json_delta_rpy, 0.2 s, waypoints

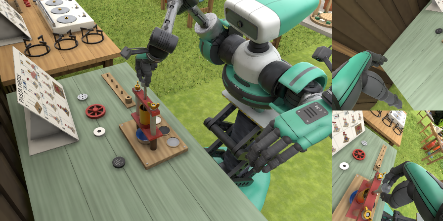R 511 -91 1076, 0 0 -100, -9 -100 0, 19, tips 14 29 124, 23 63 125, 5 63 125, -10 42 56, -22 41 51. L 459 398 1185, 0 0 -100, -95 30 0, 96, tips 15 12 123, 21 -106 124, 4 -106 125, -13 -107 122, -28 -104 102. Base. Camera 836 561 1592, -40 -63 -67, -86 51 3

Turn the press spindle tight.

{"right": {"position": {"x": 0.6, "y": -0.8, "z": 0.6}, "rotation": {"roll": 0.0, "pitch": 0.0, "yaw": 3.0}, "grip": 0.06, "thumb": {"thumb_x": -1.0, "thumb_y": 0.0, "thumb_z": 0.0}, "index": {"index_x": 0.0, "index_y": -1.0, "index_z": 0.0}, "middle": {"middle_x": 0.0, "middle_y": -1.0, "middle_z": 0.0}, "ring": {"ring_x": 0.2, "ring_y": -0.5, "ring_z": 0.1}, "little": {"little_x": 0.4, "little_y": 0.0, "little_z": -0.1}}, "left": {"position": {"x": 0.0, "y": -0.3, "z": 0.1}}}
